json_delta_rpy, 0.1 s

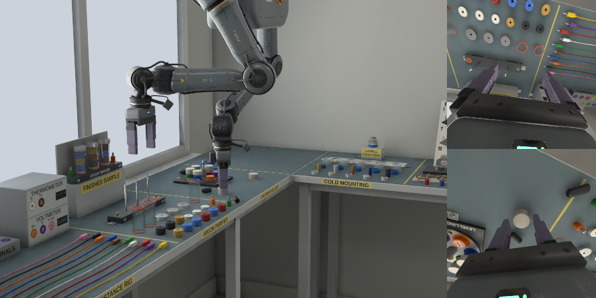R 133 -87 41, 0 0 -100, -50 87 0, 47. L 200 350 247, 0 0 -100, 0 100 0, 94. Base. Camera -930 2206 662, 41 -89 -19, -91 -42 -1

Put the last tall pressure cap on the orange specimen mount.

{"right": {"position": {"x": 0.0, "y": -0.2, "z": -4.4}}}
